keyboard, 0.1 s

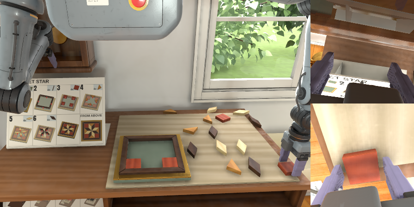R 495 565 669, 0 100 1, -8 -1 100, 69. L -496 272 990, -3 83 56, 100 0 5, 94. Base. Camera 595, 0 42 91, 100 0 0

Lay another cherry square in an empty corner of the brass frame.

R> x23
